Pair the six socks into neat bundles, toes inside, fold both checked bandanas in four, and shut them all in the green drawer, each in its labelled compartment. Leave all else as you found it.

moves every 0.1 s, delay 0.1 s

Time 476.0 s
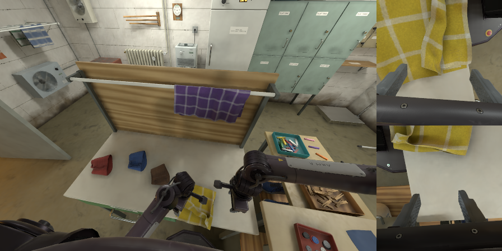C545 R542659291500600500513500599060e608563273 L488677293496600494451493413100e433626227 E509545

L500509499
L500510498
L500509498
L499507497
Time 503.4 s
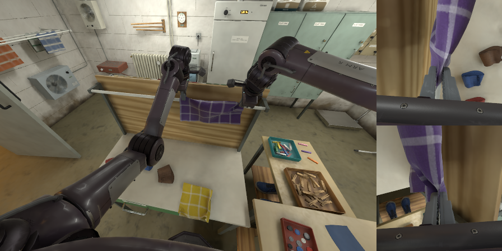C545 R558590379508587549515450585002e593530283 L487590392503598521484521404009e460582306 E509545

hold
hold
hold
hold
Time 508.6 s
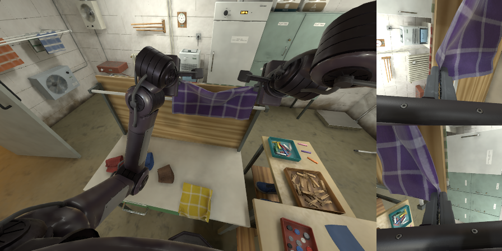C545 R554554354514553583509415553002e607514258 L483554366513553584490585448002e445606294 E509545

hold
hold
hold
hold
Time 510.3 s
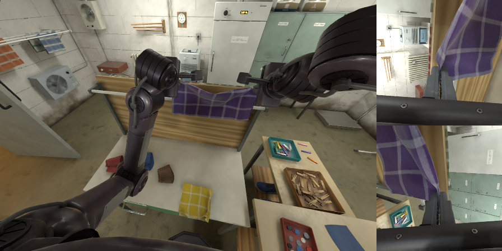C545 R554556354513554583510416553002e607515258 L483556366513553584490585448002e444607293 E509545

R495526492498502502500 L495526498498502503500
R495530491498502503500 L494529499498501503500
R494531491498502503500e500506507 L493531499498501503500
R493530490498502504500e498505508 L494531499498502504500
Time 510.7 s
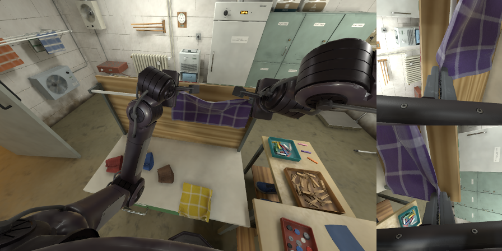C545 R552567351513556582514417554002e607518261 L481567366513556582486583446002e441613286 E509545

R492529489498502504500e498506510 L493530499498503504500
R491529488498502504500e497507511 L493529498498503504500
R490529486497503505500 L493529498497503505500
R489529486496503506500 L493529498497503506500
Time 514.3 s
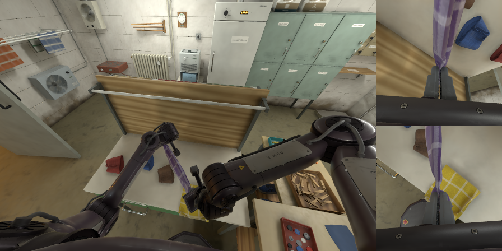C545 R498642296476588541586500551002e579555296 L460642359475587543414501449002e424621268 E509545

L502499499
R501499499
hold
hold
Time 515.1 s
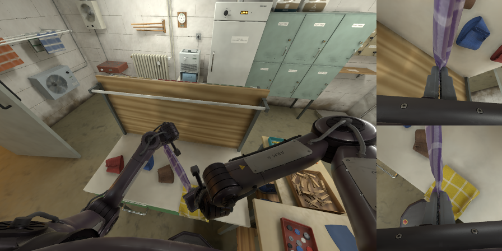C545 R498641296476588541586500551002e579555295 L460642360475587543414501449002e424621268 E509545

hold
hold
hold
hold
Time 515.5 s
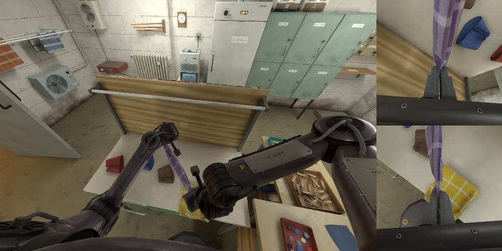C545 R498641296476588541586500551002e579555295 L460642360475587543414501449002e424621268 E509545

hold
hold
hold
hold
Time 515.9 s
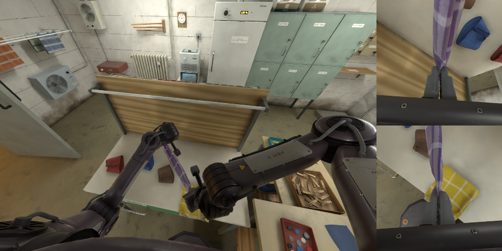C545 R498641296476588541586500551002e579555295 L460642360475587543414501449002e424621268 E509545

B500501497
B500504489
B501507476
B502511464
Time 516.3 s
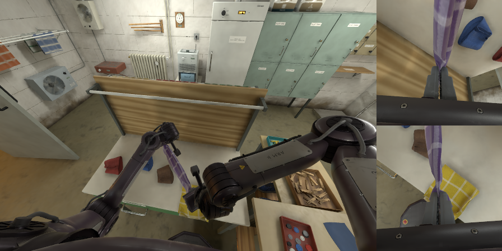C545 R498641296476588541586500551002e579555296 L460641360475587543414501449002e423621267 E509545

L500499499 B503515453
B503518444
B504520436
B505522430
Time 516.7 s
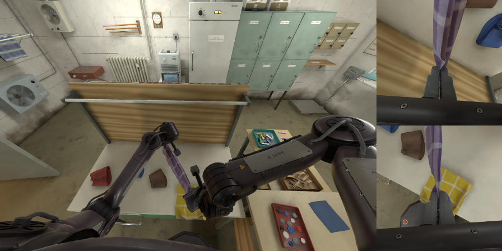C545 R498642296476588541586500551002e578555297 L461641360475587543414501449002e424621266 E509545

B505523426
B505523425
B505523425
B505522428
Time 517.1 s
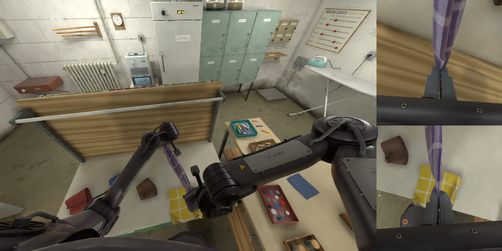C545 R498641296476588541586500551002e579555298 L461641360475587543414501449002e424621266 E509545

B504521433
B503519439
B503516448
B503513458
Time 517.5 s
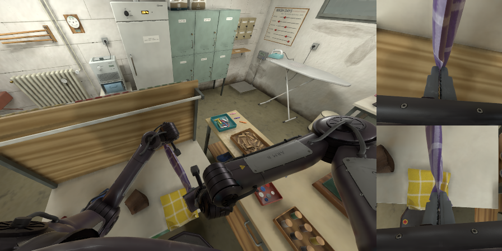C545 R498642296476588541586500551002e579555297 L461641359475587543414501449002e424621266 E509545

B502510469
B501506481
hold
hold
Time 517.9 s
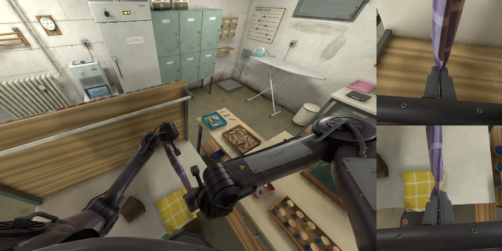C545 R498642296476588541586500551002e580555295 L461642359475587543414501449002e424621268 E509545

B500500500
hold
R500502499 L500502499
R500509499e502509499 L500508499e501508503
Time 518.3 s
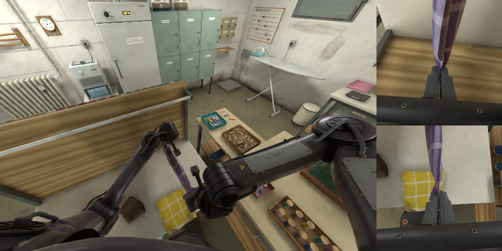C545 R498641296476588541586500551002e579555296 L460641360475587543414501449002e424621268 E509545

R500516499e502517499 L500516499e501517502
R500522499e502523499 L500522499e500521502
R500525499e503524499 L501525499e498520502
R501524498e503523499 L501524499e499520502
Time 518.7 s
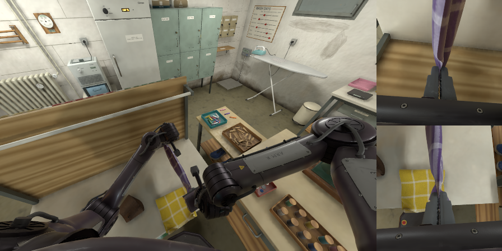C545 R498642296476588541586500551002e580556295 L461642360475587543414501449002e423621268 E509545

R501520498e502520499 L500519499e501520502
R500518498e502520499 L500518499e502520502
R500518498e502520499 L500519498e501520502
R500519499e502520499 L500519498e501520502
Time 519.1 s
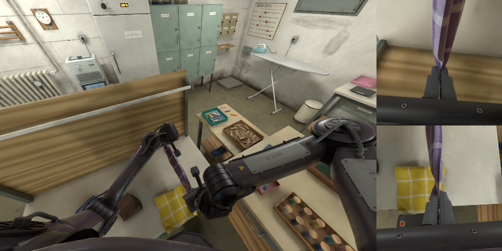C545 R498643296476588541586500551002e580555295 L461643360475587543414501449002e423620268 E509545

R500518499e501519499 L500518499e502520502
R500513499e501515500 L500513499e504520503
R500506499 L500505499e503512503
hold
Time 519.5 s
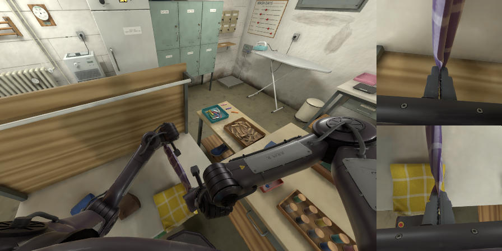C545 R498642296476588541586500551002e580555295 L460642359475587543414501449002e424620268 E509545

hold
hold
hold
hold
hold
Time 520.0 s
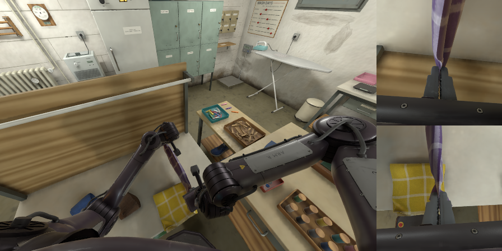C545 R498641296476588541586500551002e579555296 L460641360475587543414501449002e424621268 E509545

hold
R502499499499500499500 L503499500
R505499501497500499500 L506499502
R509500504496501498500 L509500504499500500500
R512501506494501497500 L512502505
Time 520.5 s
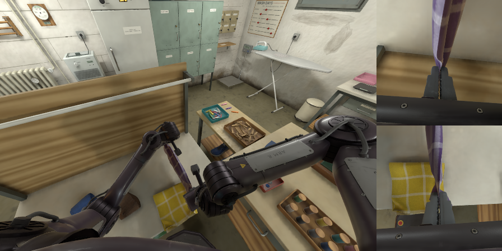C545 R499641297477589539586500551002e581554295 L461641360475587543414501449002e425621269 E509545

R514503506494500496500 L514504507499501499500
R514507507495500497500 L514507507499501499500
R513511506496500498500 L513511506
R512514505 L511514505
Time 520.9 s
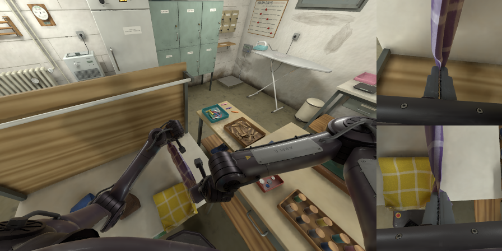C545 R504643300482593531586500551002e585553293 L467643364476588541414500449002e428619273 E509545

R511516505 L511515505500500500500
R511516505 L511516505
R512516506e510505492 L512515506
R512516506e510503493 L512515506
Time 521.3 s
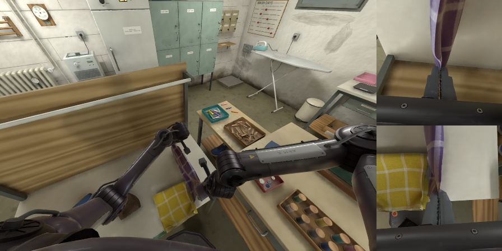C545 R509649303482594529586500551002e591557289 L471649366476588541414500449002e428617278 E509545

R513515506 L512515506
R513515506 L512516506
R512515506 L513515506
R512515506 L513514506
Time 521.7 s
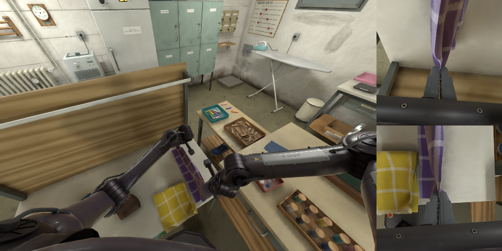C545 R515657306482594530586500551002e595559286 L477658370476588541414500449002e430615282 E509545

R513514507 L513514506
R513515506 L513514507
R513515506 L513514507
R513514506 L512514506
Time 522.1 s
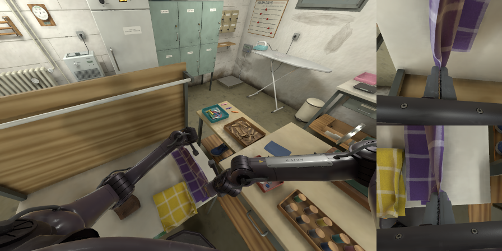C545 R520664309482594530586500551002e599562283 L483664373476588541414500449002e433612287 E509545

R513514507 L513513506
R513514507e503502497 L513513507
R513513507 L513514506
R513513507 L513513507
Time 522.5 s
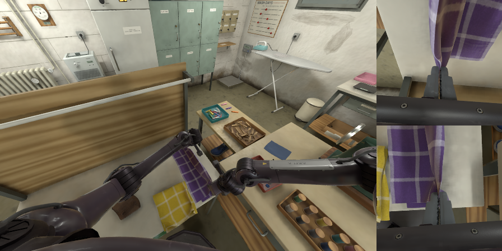C545 R526671313482594529586500551002e601563280 L489671376476588541414500449002e439609291 E509545

R514514507 L514513507
R514513507e504507494 L514513506
R514512507e505510492 L514512507
R513512507e504510493 L514511507
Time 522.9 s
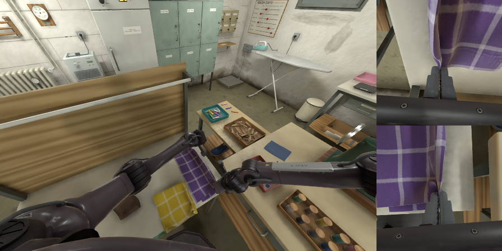C545 R532677316482594530586500551002e603565278 L495677380476588541414500449002e448605294 E509545

R512511506 L512510506
R510509506 L509509505
R507506504 L506506503
R504503502 L504502500
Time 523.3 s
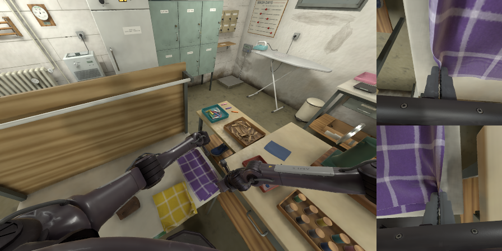C545 R538682320482594530586500551002e604568275 L501683384476588541414500449002e461598297 E509545

R501501500
L498499498
L497499498
hold
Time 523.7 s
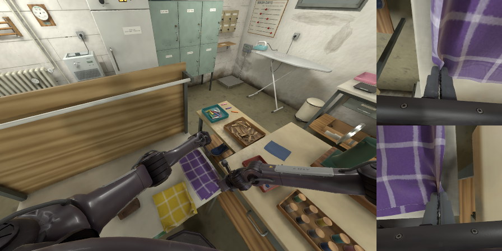C545 R539683321482594530586500551002e604569275 L502684384476588541414500449002e466595297 E509545

hold
hold
hold
R498499500
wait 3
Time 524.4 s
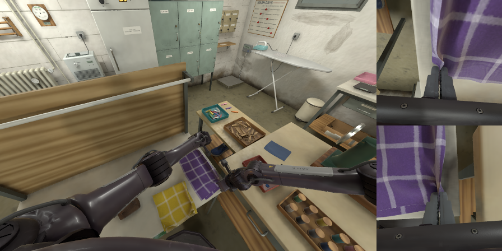C545 R539683321482594530586500551002e604569275 L502684384476588541414500449002e466595297 E509545

R500500500
R501500500499500499500
R502499501
R502499502
R504499503499501499500
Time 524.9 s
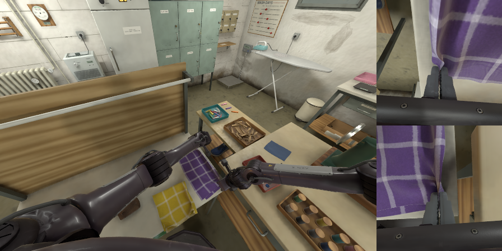C545 R540683321483594529586500551002e604569276 L502684384476588541414500449002e466595297 E509545

R505499503
R504499502499500499500
R503499501499500499500
R502499501
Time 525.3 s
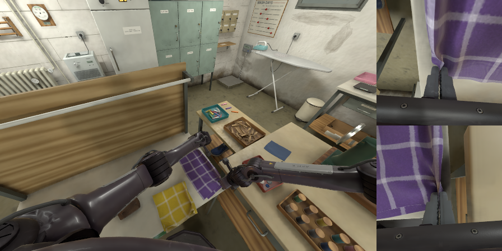C545 R542683323484595527586500551002e604568276 L502684384476588541414500449002e466595297 E509545

hold
R500500500
hold
hold
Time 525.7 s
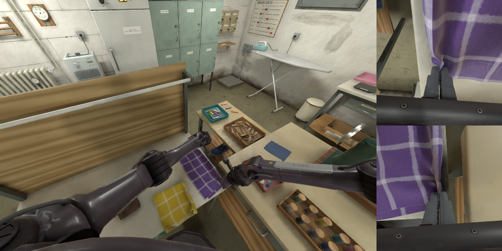C545 R542683323484595527586500550002e604568276 L502684384476588541414500449002e466595297 E509545

hold
R499499499499500500538 L498498497500500500538
hold
hold
hold
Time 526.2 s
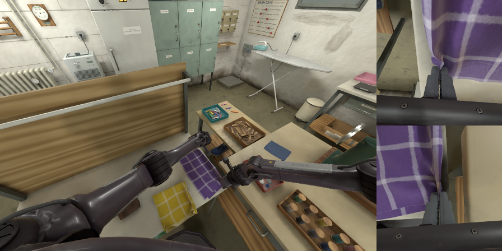C545 R543683323484595526586500550006e604568276 L502684384476588541414500449002e466595297 E509545

hold
hold
hold
hold
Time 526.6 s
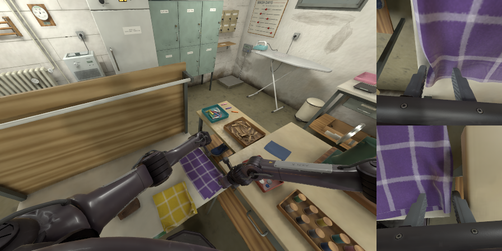C545 R542683323484595526586500550040e604568276 L502684384476588541414500449040e466595297 E509545

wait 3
L497497498
R499498499
R499497499 L498496497
R499496499 L498494497
R499494499 L497493497
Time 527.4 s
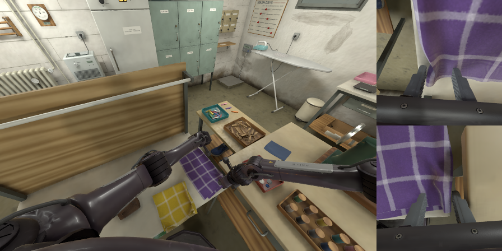C545 R542683323484595526586500550040e604568276 L502683384476588541414500449040e465595297 E509545

R498491499 L498491496
R498488499 L498487494
R497484499 L496483493
R495480501e501489502 L494480491
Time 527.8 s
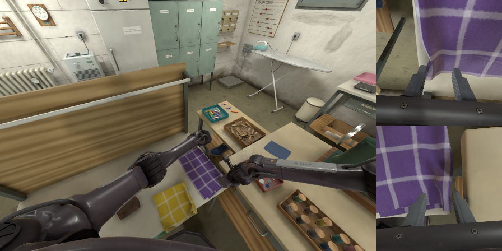C545 R542679323484595526586501550040e605566275 L502680383476588541414500449040e460598297 E509545

R492478501e500487504 L493477490
R491475503 L491476488
R490474505 L489474487
R490473505 L489473486
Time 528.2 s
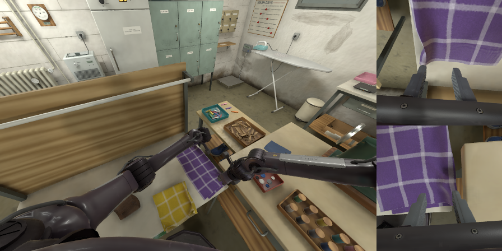C545 R540670324484595526586500550040e606561276 L500670379476588541414500449040e449604295 E509545

R490474505 L490474486
R491477504 L490477488
R493483503 L492482491
R495488502 L495488494
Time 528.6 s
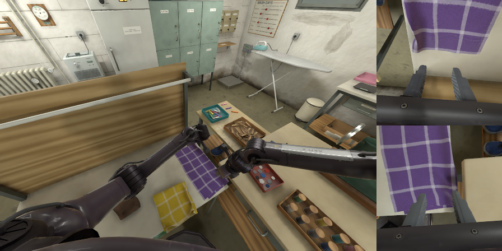C545 R536659326484595526586500550040e605557277 L496659374476588541414500449040e443609291 E509545

R497493501 L498494495
hold
R499499499 L499499499
hold
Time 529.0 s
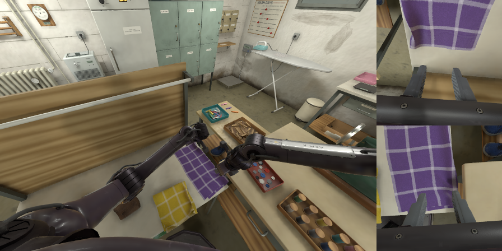C545 R535656327484595526586500550040e605556278 L495656372476588541414500449040e441610290 E509545

L499499499
hold
hold
L498499499
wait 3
B501498504
B503493516
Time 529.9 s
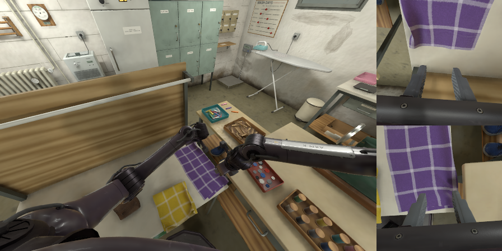C545 R535656327484595526586500550040e605556278 L494656372476588541414500449040e441610290 E509545

B507487532
L500500500 B511480547
B514475558
B516472565
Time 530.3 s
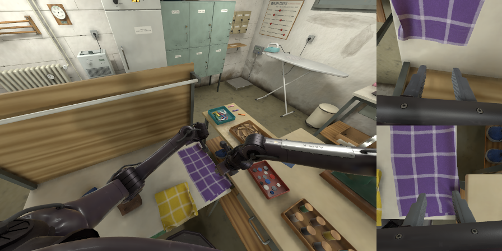C545 R535656328485595526586500550040e605556279 L495656373476588541414500449040e442610291 E509545

B517472567
B516473564
B514476557
B511481547
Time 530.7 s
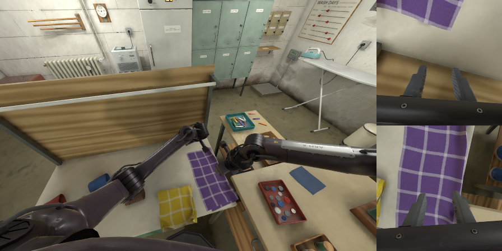C545 R534656327484595526586501550040e604556278 L494656372476588541414500449040e441610290 E509545

B507487532
B503494516
hold
hold
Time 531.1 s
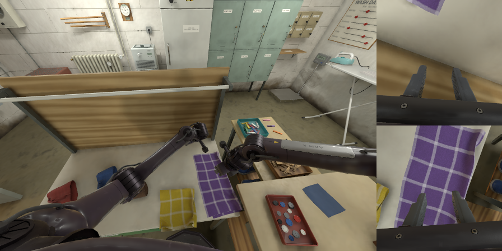C545 R534656327484595526586501550040e604556277 L494656372476588541414500449040e440610289 E509545

hold
hold
hold
hold
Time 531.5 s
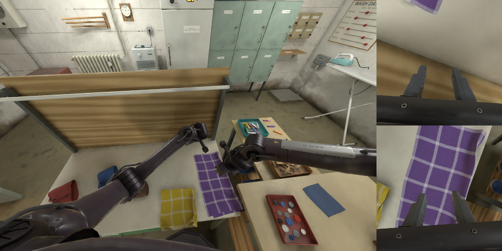C545 R535656327484595526586500550040e605556278 L494656373476588541414500449040e442610290 E509545

hold
hold
hold
hold
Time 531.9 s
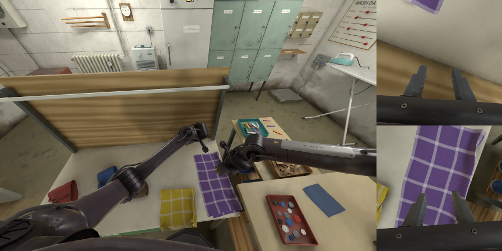C545 R535656327484595526586500550040e605556278 L494656372476588541414500449040e441610290 E509545

hold
Le503496505
hold
Le504493507
R499499500
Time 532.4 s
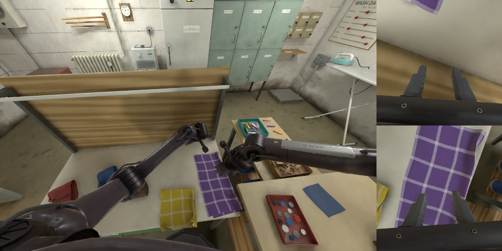C545 R535656327484595526586500550040e605556278 L494656372476588541414500449040e441609290 E509545

R499501501500498499500 L500500498500498499500
R500502503499495499500 L501502497499495498500
R500503507499492498500 L502503496498493497500
R501504511499490497500 L503505495498490496500
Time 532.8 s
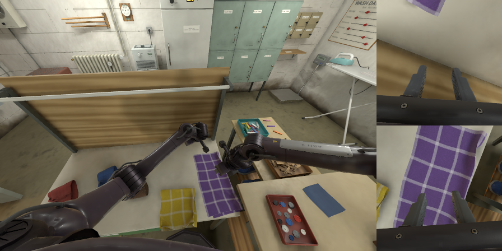C545 R535656328484596525585500553040e604556278 L495656372475589539416501446040e443608291 E509545

R501506512499488497500 L504506494498488495500
R501507513499487497500 L505506493498487494500
R502507514498486496500 L505507493497486494500
R502506514498486496500 L505507493497486495500
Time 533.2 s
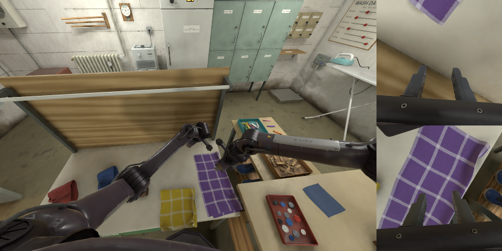C545 R535659334484597520574498567040e600556282 L497659370476592532426505432040e447609290 E509545

R501506515499486497500 L505506493498487495500
R501506515499486497500 L505506493498487494500
R502506514499486496500e480499515 L505507493497486494500
R502506514499487496500e480498513 L506507493497486494500
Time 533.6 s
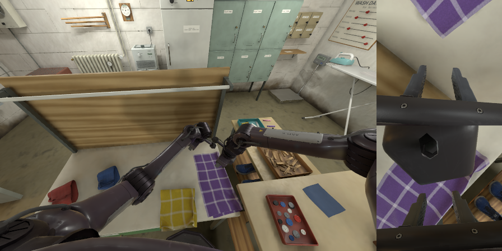C545 R536663340486598515557496582040e594556287 L499663367478595524443507418040e451610288 E509545

R502506514499487496500e479500513 L506506493498487494500
R502506514498486496500 L506506494498487495500
R502507514498486496500 L505507494497486495500
R502507514499486497500 L506506494497486494500
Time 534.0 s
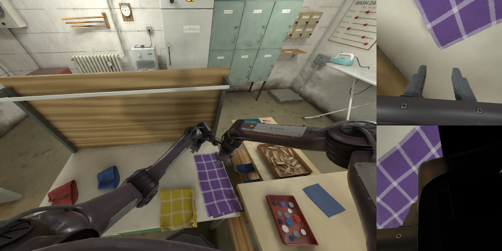C545 R537666347489599509539496592040e585555292 L502666365482597515462508408040e455610287 E509545

R502507514499486497500 L506506493498487494500
R502506514499487496500 L506506493498487494500
R502506514499487496500 L506506493497486495500
R502506514498486496500e472515506 L506506493497486495500
